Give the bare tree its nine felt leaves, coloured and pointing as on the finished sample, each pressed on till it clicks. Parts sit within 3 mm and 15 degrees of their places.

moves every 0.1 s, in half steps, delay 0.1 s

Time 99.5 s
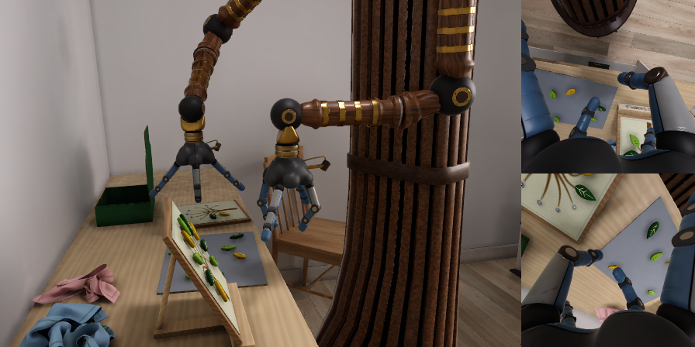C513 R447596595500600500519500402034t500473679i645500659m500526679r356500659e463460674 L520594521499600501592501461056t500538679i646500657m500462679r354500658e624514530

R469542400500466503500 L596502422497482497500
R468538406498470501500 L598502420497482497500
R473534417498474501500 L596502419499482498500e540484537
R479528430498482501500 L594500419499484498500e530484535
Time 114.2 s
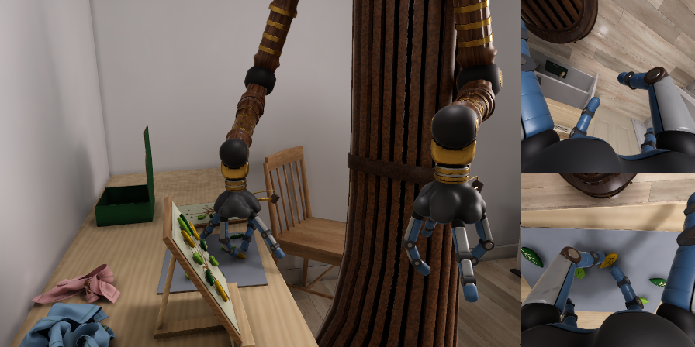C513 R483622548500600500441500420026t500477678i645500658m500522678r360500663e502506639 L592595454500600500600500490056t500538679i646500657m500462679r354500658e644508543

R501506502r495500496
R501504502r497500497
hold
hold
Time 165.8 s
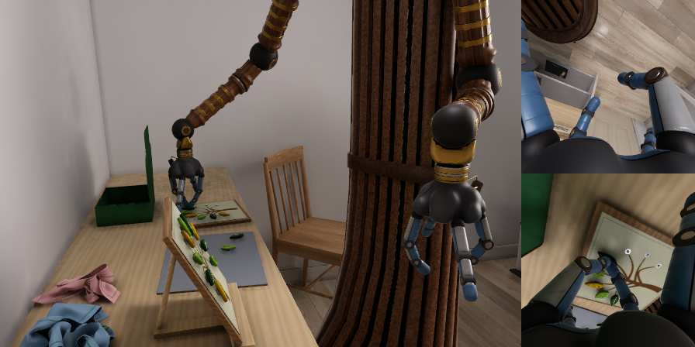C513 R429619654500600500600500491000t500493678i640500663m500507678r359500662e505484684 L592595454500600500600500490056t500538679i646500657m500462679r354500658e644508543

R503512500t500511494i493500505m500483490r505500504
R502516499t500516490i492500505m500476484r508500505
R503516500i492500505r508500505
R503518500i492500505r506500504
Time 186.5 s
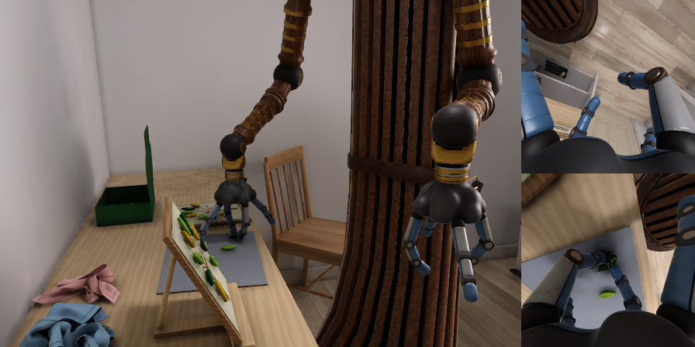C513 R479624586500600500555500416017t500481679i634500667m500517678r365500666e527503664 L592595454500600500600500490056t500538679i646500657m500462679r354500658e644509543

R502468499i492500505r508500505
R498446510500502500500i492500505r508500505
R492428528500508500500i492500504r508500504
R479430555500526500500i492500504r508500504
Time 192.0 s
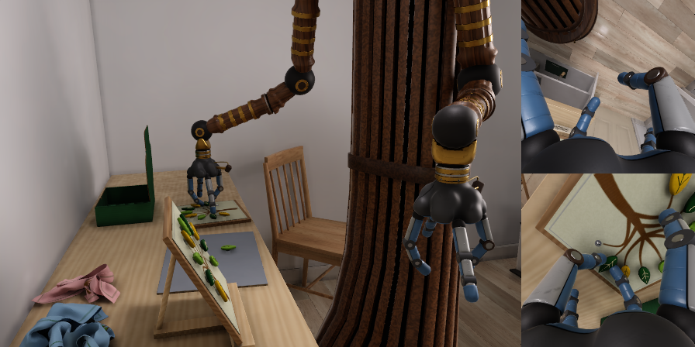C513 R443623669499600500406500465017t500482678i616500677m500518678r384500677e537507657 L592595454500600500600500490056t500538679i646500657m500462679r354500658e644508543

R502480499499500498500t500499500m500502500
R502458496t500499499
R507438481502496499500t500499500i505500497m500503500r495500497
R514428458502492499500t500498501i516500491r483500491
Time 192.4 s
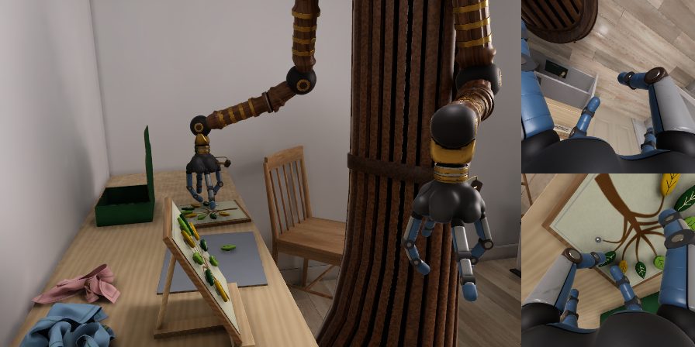C513 R443616668500600500406500465020t500480677i616500677m500519678r384500677e539507658 L592595454500600500600500490056t500538679i646500657m500462679r354500658e644508543

R523440422499476498500t500498501i520500488m500503501r483500490
R532460393499458498500t500498501i520500488r484500490
R535480379499450498500i515500489r486500489
R536492376499446498500i510500493r488500491e503488524
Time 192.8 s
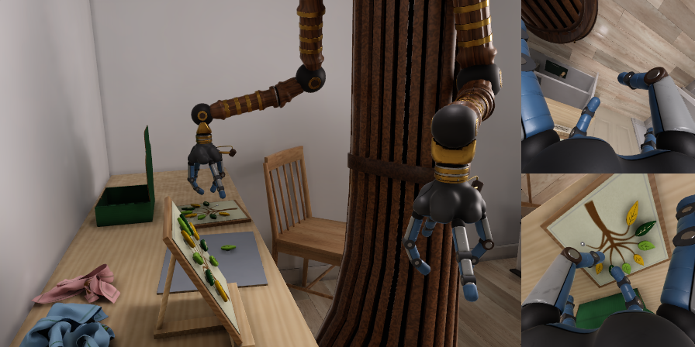C513 R449605649500600501417500445025t500478679i639500664m500522679r365500666e547505661 L592595454500600500600500490056t500538679i646500657m500462679r354500658e644508543

R536498376497444497500i504500496m500501500r492500493e490490522
R537500375497444497500i505500496r496500497e482496513
R536502374497444500500i503500498
R537502375499446498500r499500499
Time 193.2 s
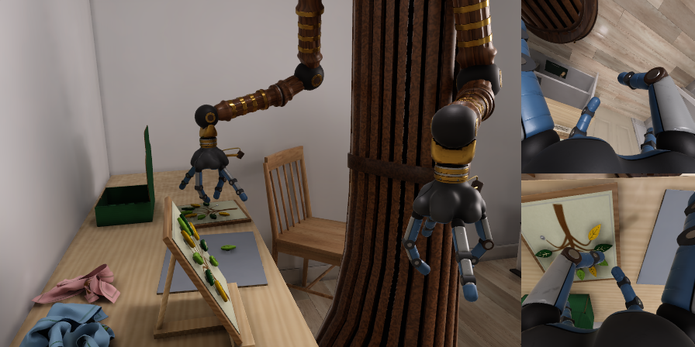C513 R456605622500600501447501415026t500477679i645500658m500523679r354500658e546503665 L592595454500600500600500490056t500538679i646500657m500462679r354500658e644508543

R537504378499446498500
R537508378499446498500
R535510379497446500500r496500496
R534514383497448500500r497500497e457514463
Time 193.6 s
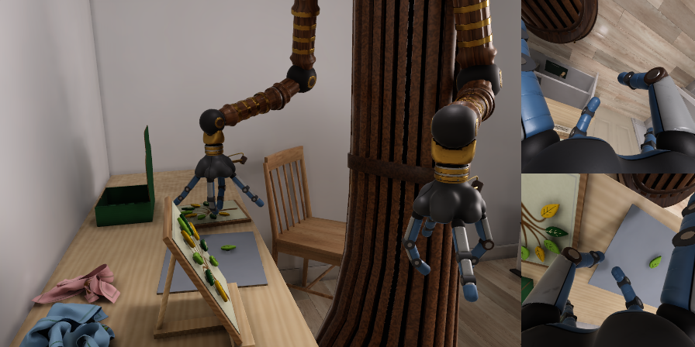C513 R464606594500600501487501401027t500477679i645500659m500523679r358500661e539505662 L592595454500600500600500490056t500538679i646500657m500462679r354500658e644509543

R530518394499458498500e463516455
R529518408499470498500r497500497
R524516427r497500497
R518512442498496501500
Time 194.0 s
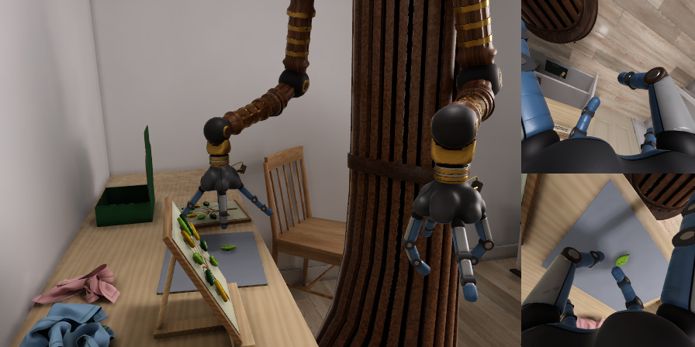C513 R470610572501600500516500401027t500477679i645500659m500523679r359500662e531509651 L592595454500600500600500490056t500538679i646500657m500462679r354500658e644508543

R514510461r497500497
R509506477r497500497
R504502489r497500497
R502500499r494500494
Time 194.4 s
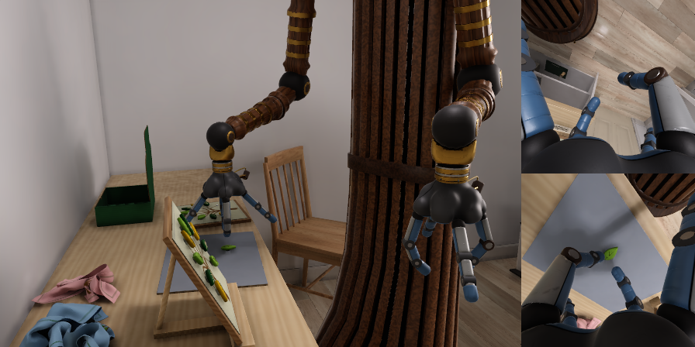C513 R473612564500600500517500401027t500477679i645500659m500523679r361500663e531511644 L592595454500600500600500490056t500538679i646500657m500462679r354500658e644508543

hold
hold
hold
R503508500t500496500m500503500
R504516499
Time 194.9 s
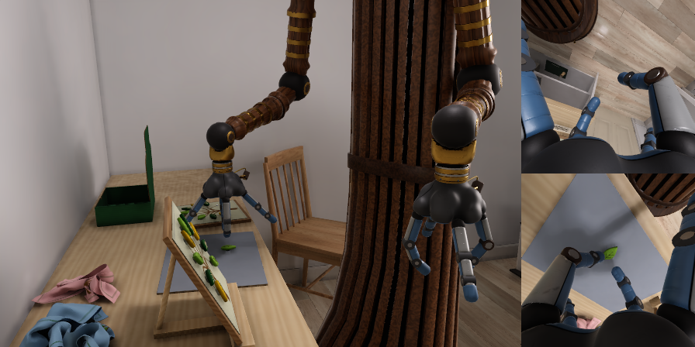C513 R473613564500600500517500401027t500477679i645500659m500523679r360500663e531511644 L592595454500600500600500490056t500538679i646500657m500462679r354500658e644508543

R505524496m500503500
R505528496
R504528499
R503526500
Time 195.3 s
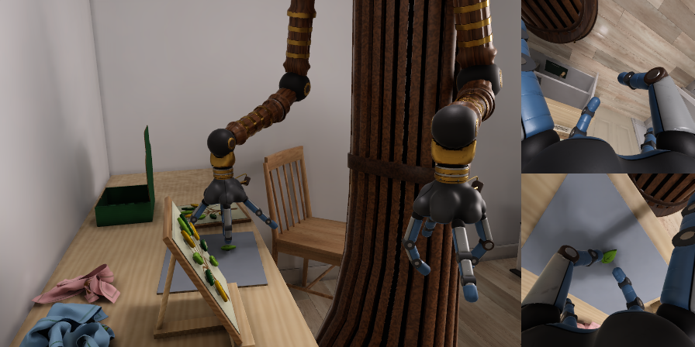C513 R473618563501600500517500401033t500473679i645500659m500526679r360500663e531512641 L592595454500600500600500490056t500538679i646500657m500462679r354500658e644508543

R501522502
R501516502
R501512502
R503508500
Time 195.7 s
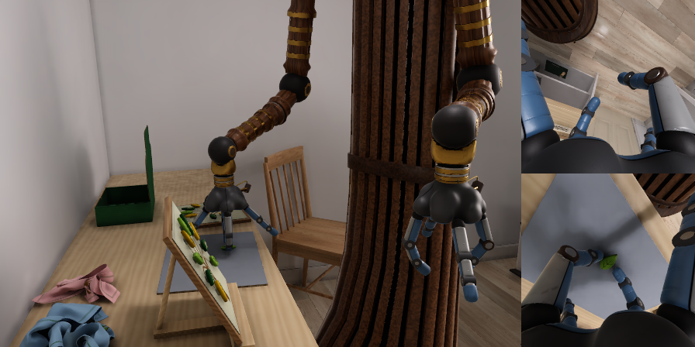C513 R473623563501600500517500401034t500473679i645500659m500527679r360500663e531512639 L592595454500600500600500490056t500538679i646500657m500462679r354500658e644508543

hold
hold
hold
Rt500505500m500495500
hold
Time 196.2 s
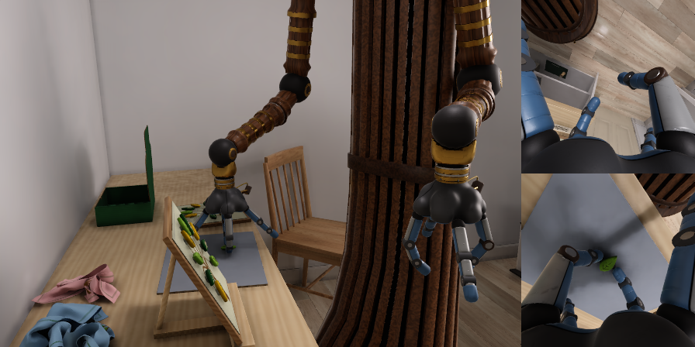C513 R474624563500600500517500401034t500473679i645500659m500527679r360500663e531513639 L592595454500600500600500490056t500538679i646500657m500462679r354500658e644508543

Rt500505500m500495500
Rt500505500m500495500
Rt500505500m500495500
Rt500501500m500498500
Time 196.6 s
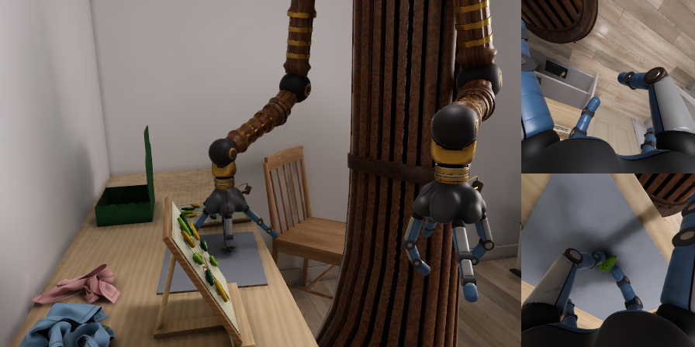C513 R474624563500600500517500401022t500480679i645500659m500521679r360500663e531513639 L592595454500600500600500490056t500538679i646500657m500462679r354500658e644508543

Rt500503498i500500499m500495497r495500495
Rt500506496i497500502m500491494r498500498
Rt500508495i493500506m500488493r502500502
Ri493500506r505500504
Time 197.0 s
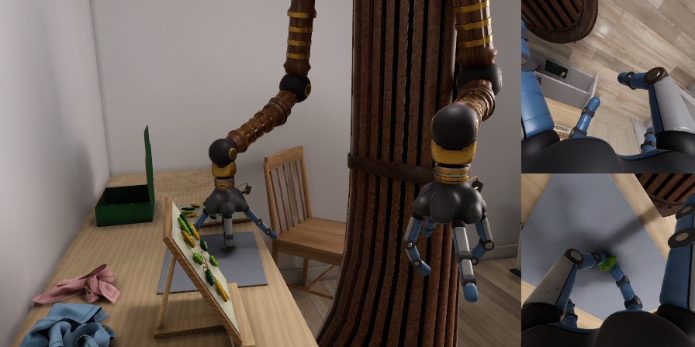C513 R474624563501600500517500401020t500480679i640500663m500520678r361500664e531513639 L592595454500600500600500490056t500538679i646500657m500462679r354500658e644508543

Rt500508496i494500504r506500504
Ri494500504r506500504
R501488502i495500503r506500504
R501470502500498503500i493500504r507500505
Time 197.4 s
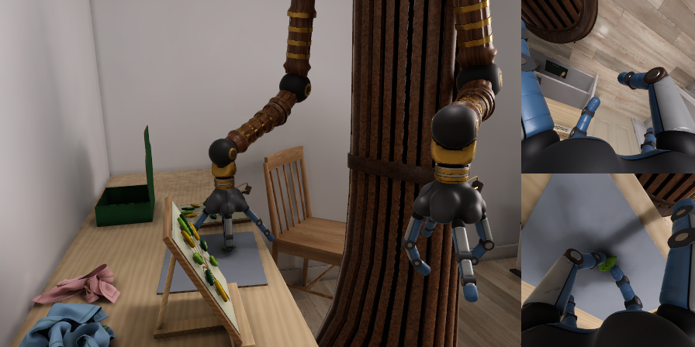C513 R474624563500600500517500401019t500481678i632500669m500519678r368500669e531513639 L592595454500600500600500490056t500538679i646500657m500462679r354500658e644508543

R499448511i493500504r507500504e495492534
R497430527500498500500i493500504r503500502e495486549
R490430556500490500500i493500504r500500499e495480565
R484444591502480499500r501500501e494468587
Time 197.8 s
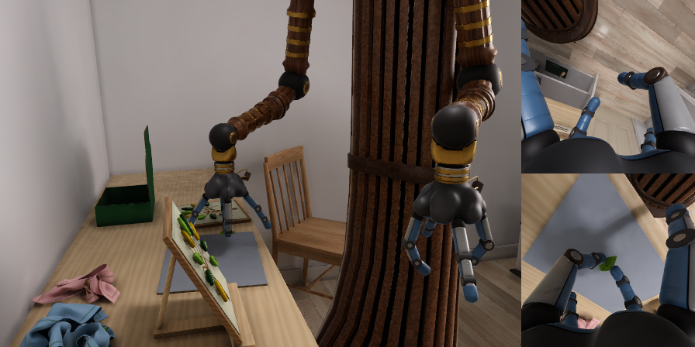C513 R473611567499600500519500402019t500481678i624500673m500519678r375500673e531511646 L592595454500600500600500490056t500538679i646500657m500462679r354500658e644508543

R479464616502472499500
R478482625499468498500i498500501r504500502
R475494627499466498500r498500498
R477498626500466500500
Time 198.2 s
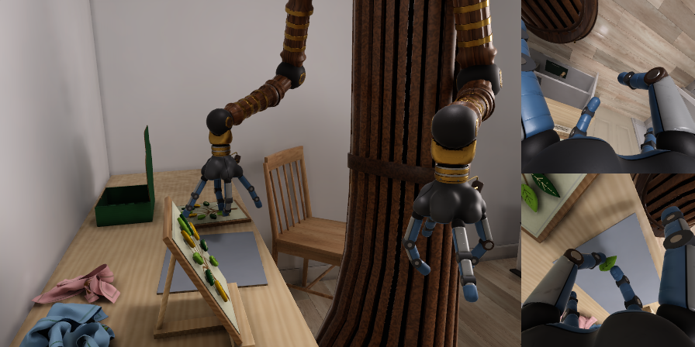C513 R468605592499600500540500408019t500481678i620500676m500519678r377500675e529502667 L592595454500600500600500490056t500538679i646500657m500462679r354500658e644508543

R478498625500466500500i499500500r501500500
R478500625500468500500r505500503e477434583
R478502625500468500500e476432576
R478502625500466500500i497500501r505500502
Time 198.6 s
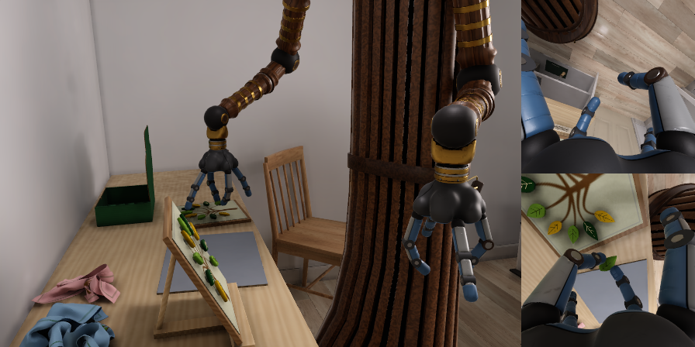C513 R463605620499600500563500422019t500481678i618500676m500519678r378500674e526488686 L592595454500600500600500490056t500538679i646500657m500462679r354500658e644509543

R478504625500466500500r502500501
R477506620500468500500e491446545
R479506613500472500500r503500501e518472527
R484508601500478500500r502500501e536494511
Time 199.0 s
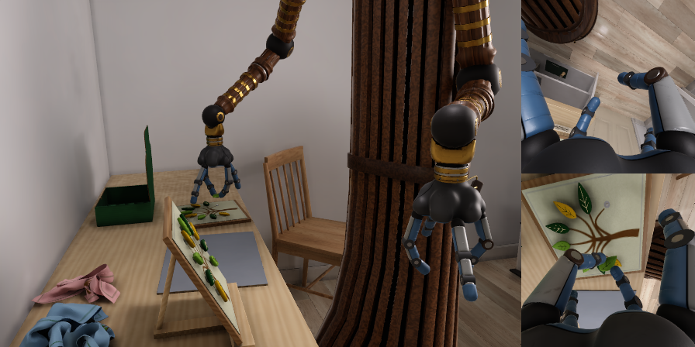C513 R458607648500600500581500441019t500481678i616500677m500519678r380500676e522474699 L592595454500600500600500490056t500538679i646500657m500462679r354500658e644508543

R488508584501486502500e527498506
R490508567r502500500e526506499
R494506551e528514492
R496504532e515510495
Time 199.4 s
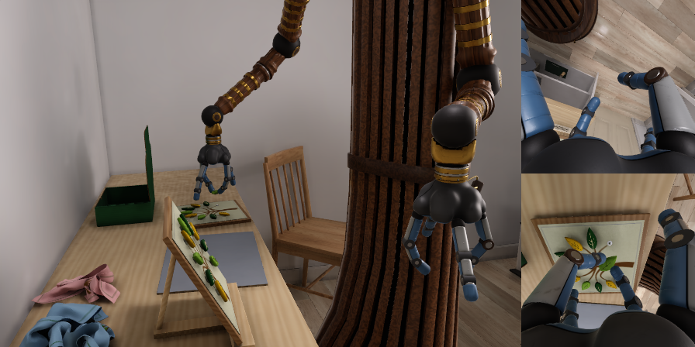C513 R455609665499600500585500448019t500481678i616500677m500519678r384500677e528474701 L592595454500600500600500490056t500538679i646500657m500462679r354500658e644509543

R499502520e502502499
Re499500498
R500498500
hold
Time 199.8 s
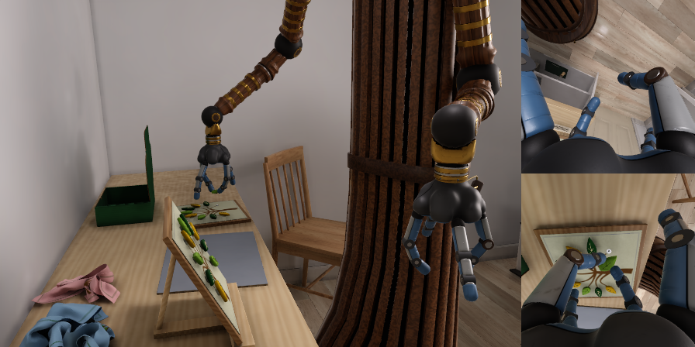C513 R454609669499600500585501448019t500481678i616500677m500519678r385500677e530474700 L592595454500600500600500490056t500538679i646500657m500462679r354500658e644508543

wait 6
R503498497
hold
R502498499
hold
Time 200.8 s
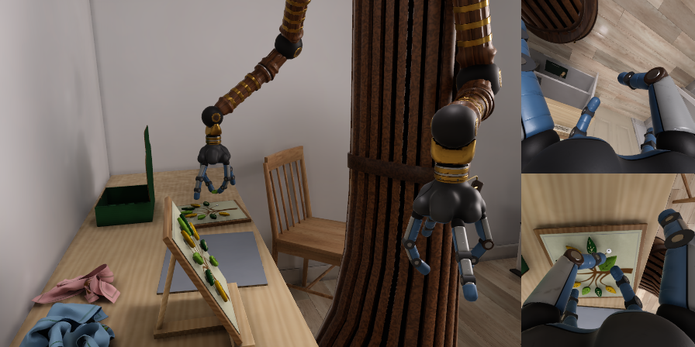C513 R454609669499600500585501448019t500481678i616500677m500519678r385500677e530474700 L592595454500600500600500490056t500538679i646500657m500462679r354500658e644508543

hold
R503512500499500498500
R506528500
R504536499502500499500
R503536497
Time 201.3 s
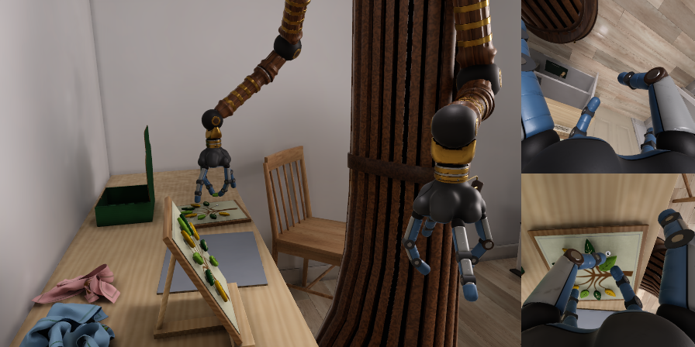C513 R454614669500600500585500448019t500481678i616500677m500519678r385500677e529476699 L592595454500600500600500490056t500538679i646500657m500462679r354500658e644508543

R502528499500500500500
R503520500
R502514499
R502510499
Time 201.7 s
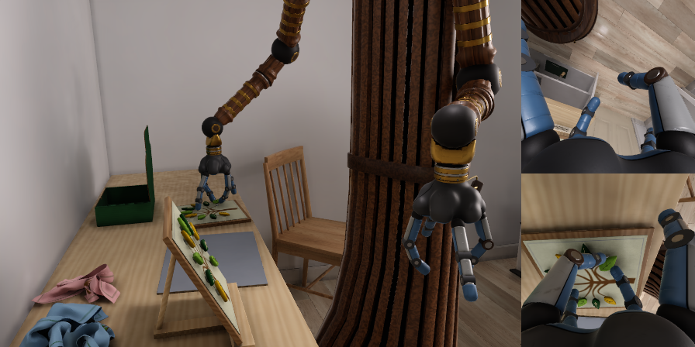C513 R455620669501600500585499448019t500481678i616500677m500519678r385500677e527479696 L592595454500600500600500490056t500538679i646500657m500462679r354500658e644508543

R503508500
R503506500
R502502499
hold
hold
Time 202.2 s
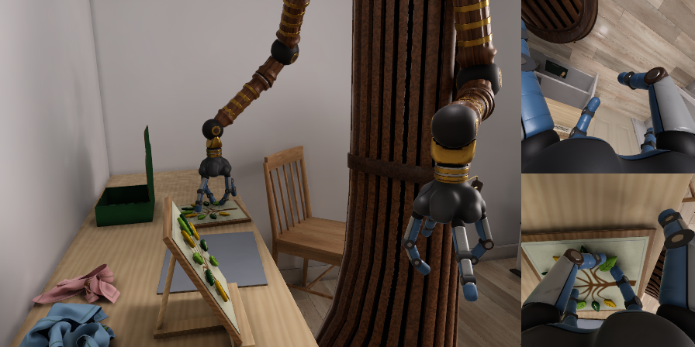C513 R455622669500600500585500448019t500481678i616500677m500519678r385500677e526480695 L592595454500600500600500490056t500538679i646500657m500462679r354500658e644508543

R502502499t500514492i503500498m500482490r496500499
R502504499t500521487i504500498m500472482
R502506499t500522486i502500499m500470480r498500500
R502506499i499500501m500469480r502500501
R502510499
R502512499i498500501
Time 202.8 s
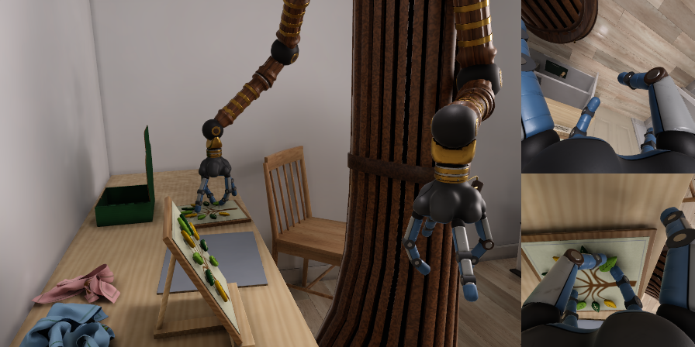C513 R455622669500600500585500448017t500482677i618500676m500519678r382500676e526480695 L592595454500600500600500490056t500538679i646500657m500462679r354500658e644508543

R503514497
R503514497
R503514497
R503516497
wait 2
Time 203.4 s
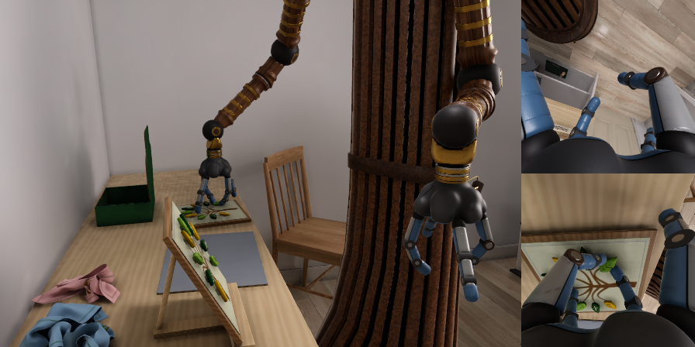C513 R455623669500600500585500448018t500482677i616500677m500519678r383500677e526481694 L592595454500600500600500490056t500538679i646500657m500462679r354500658e644508543

R503512497t500511494m500483491
R503508497t500501500m500499500
R503502497t500499500m500501500
R502496499t500499500m500501500
R502482499t500498499m500502499
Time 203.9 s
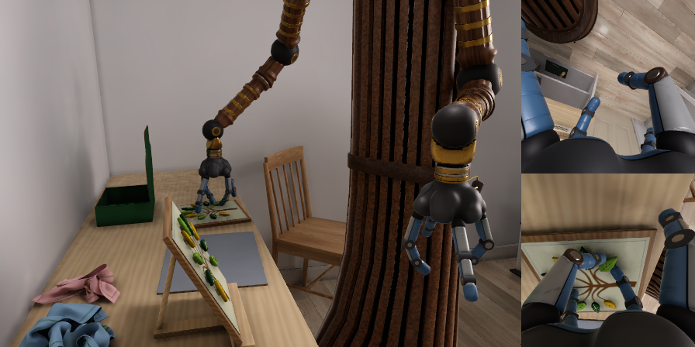C513 R455622669500600500585500448021t500481678i616500677m500521678r383500677e526481694 L592595454500600500600500490056t500538679i646500657m500462679r354500658e644508543

R503464497
R506440498t500498500i507500497m500502500r493500497
R513424499t500498501i517500491m500502501r483500490e530466535
R535416504t500497501i517500490m500502501r478500486
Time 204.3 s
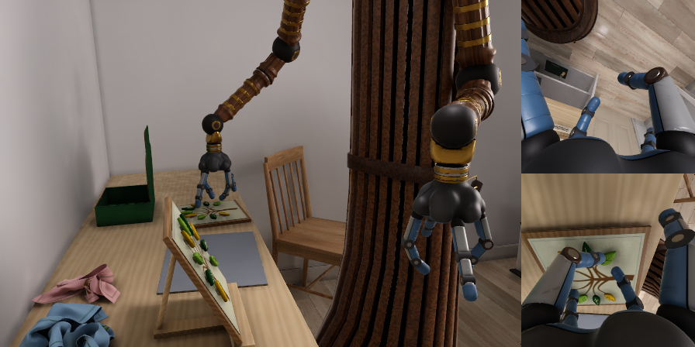C513 R455615669500600500585500448024t500479677i617500676m500522677r382500676e528477698 L592595454500600500600500490056t500538679i646500657m500462679r354500658e644508543

R561418506i516500489r481500487
R583436507i515500489r487500490
R597456508r492500494e583460523
R593476507i507500494r495500496e599486499
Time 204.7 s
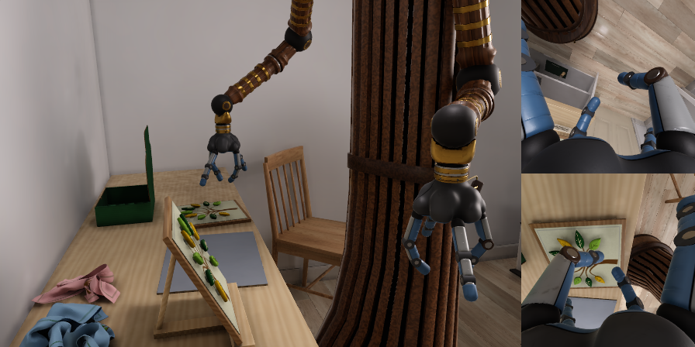C513 R467598670500600500585501448029t500476678i638500664m500524678r359500662e542466707 L592595454500600500600500490056t500538679i646500657m500462679r354500658e644509543

R582488506i503500497e607510476
R568496505e594518468
R554498504r499500499e573516468
R538500501e551512474
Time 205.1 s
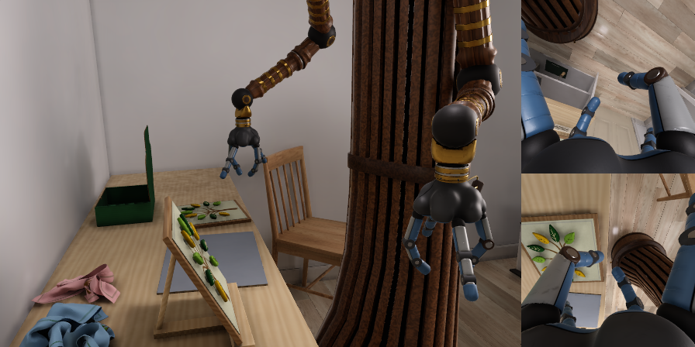C513 R485594672500600500585500448029t500476678i645500658m500524678r356500659e565466704 L592595454500600500600500490056t500538679i646500657m500462679r354500658e644509543

R523500499e534510481
R510500499e515506490
hold
hold
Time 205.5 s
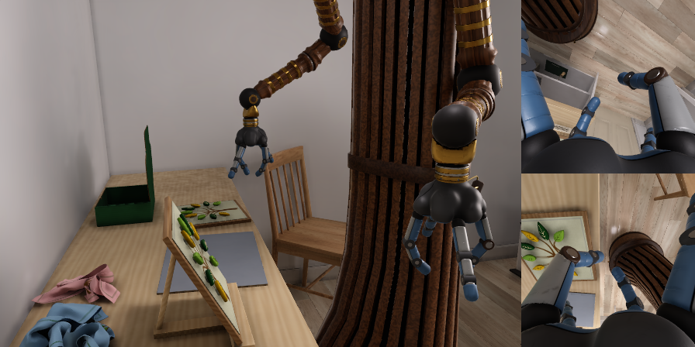C513 R491594672500600500585500448029t500476678i646500658m500524678r356500659e574468700 L592595454500600500600500490056t500538679i646500657m500462679r354500658e644509543

hold
hold
hold
hold
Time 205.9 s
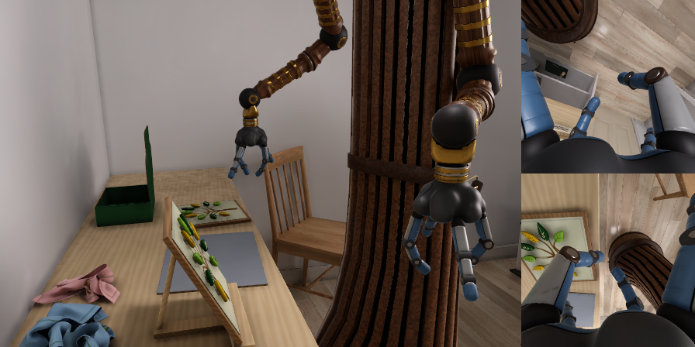C513 R491594672500600500585500448029t500476678i646500658m500524678r356500659e574468700 L592595454500600500600500490056t500538679i646500657m500462679r354500658e644509543

hold
hold
hold
hold
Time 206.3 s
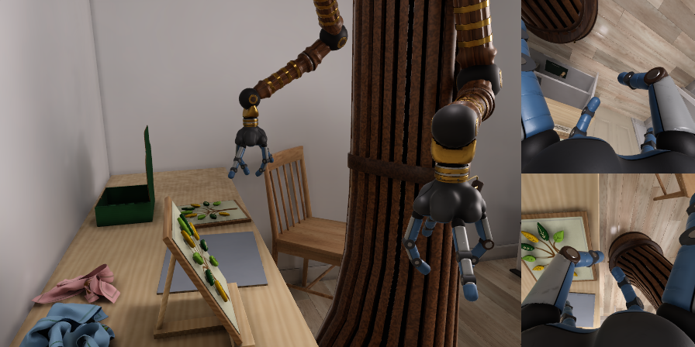C513 R491594672500600500585500448029t500476678i646500658m500524678r356500659e574468700 L592595454500600500600500490056t500538679i646500657m500462679r354500658e644509543

hold
hold
hold
hold
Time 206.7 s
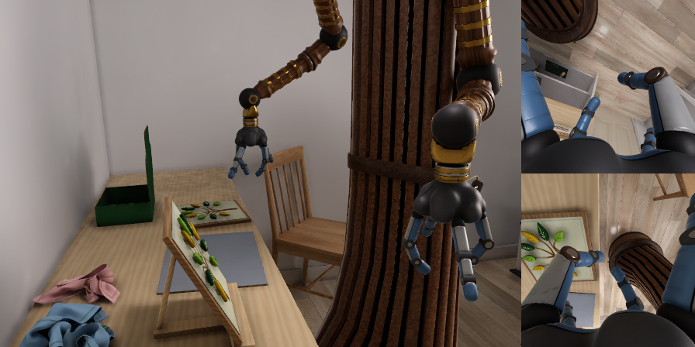C513 R491594672500600500585500448029t500476678i646500658m500524678r356500659e574468700 L592595454500600500600500490056t500538679i646500657m500462679r354500658e644509543

done
